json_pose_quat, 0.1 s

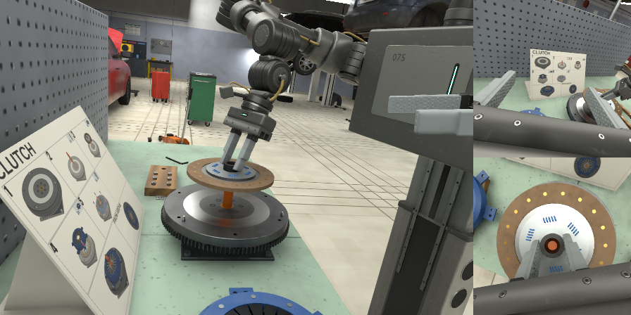R 503 -113 186, 37 12 -92, 32 -95 0, 35. L 486 278 375, 79 -60 -15, -60 -80 2, 110. Base. Camera 789 509 406, -41 -86 -29, -91 39 12
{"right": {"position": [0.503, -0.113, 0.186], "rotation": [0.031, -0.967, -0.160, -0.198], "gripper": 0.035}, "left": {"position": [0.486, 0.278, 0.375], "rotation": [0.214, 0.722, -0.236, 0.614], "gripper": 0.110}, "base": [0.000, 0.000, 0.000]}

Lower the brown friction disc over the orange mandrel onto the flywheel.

{"right": {"position": [0.502, -0.113, 0.168], "rotation": [0.032, -0.967, -0.159, -0.198], "gripper": 0.001}, "left": {"position": [0.485, 0.278, 0.376]}}
